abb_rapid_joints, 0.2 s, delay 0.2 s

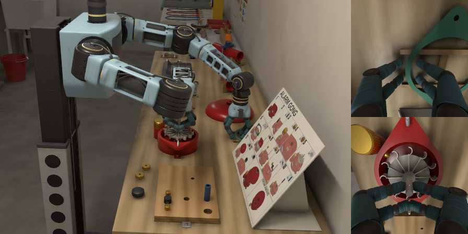R joints 78 29 -94 119 76 -87 91, 345 -43 78, 0 0 -100, 100 0 0, 6, tips 19 -12 109, 19 11 109, -19 5 107, -19 -6 107. L joints 85 6 -113 50 -78 68 43, 576 68 15, 0 0 -100, 100 0 0, 24, tips 19 20 131, 19 -20 131, -19 -20 131, -19 20 131. Torso joints 770. Base. Camera 335 -1371 733, 0 91 -41, 100 2 4
T_ROB_R: MoveAbsJ [77.8,29.2,-93.6,119.1,75.8,-87.1,90.7], vmax, fine, tool0;
T_ROB_R: g_MoveTo 6.2;
T_ROB_R: Set_thumb [18.6,-11.5,108.5];
T_ROB_R: Set_index [18.6,10.8,109.0];
T_ROB_R: Set_middle [-18.6,5.3,107.0];
T_ROB_R: Set_ring [-18.6,-5.7,107.3];
T_ROB_L: MoveAbsJ [85.0,6.3,-113.3,50.1,-78.3,68.4,42.6], vmax, fine, tool0;
T_ROB_L: g_MoveTo 23.6;
T_ROB_L: Set_thumb [18.6,19.9,130.6];
T_ROB_L: Set_index [18.6,-19.9,130.5];
T_ROB_L: Set_middle [-18.6,-19.9,130.5];
T_ROB_L: Set_ring [-18.6,20.4,130.9];
Set_torso [769.5];
Set_base [0.0,0.0,0.0];

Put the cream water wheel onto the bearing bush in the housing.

T_ROB_R: MoveAbsJ [76.8,29.1,-94.5,118.6,74.4,-86.2,90.6], vmax, fine, tool0;
T_ROB_R: g_MoveTo 0.0;
T_ROB_R: Set_thumb [18.6,-6.1,105.0];
T_ROB_R: Set_index [18.6,1.8,102.6];
T_ROB_R: Set_middle [-18.6,-0.7,102.7];
T_ROB_R: Set_ring [-18.6,0.5,102.9];
T_ROB_L: g_MoveTo 23.7;
T_ROB_L: Set_thumb [18.6,20.2,130.3];
T_ROB_L: Set_index [18.6,-19.8,130.6];
T_ROB_L: Set_middle [-18.6,-19.8,130.6];
T_ROB_L: Set_ring [-18.6,19.6,130.6];
Set_base [-0.2,-0.2,0.0];
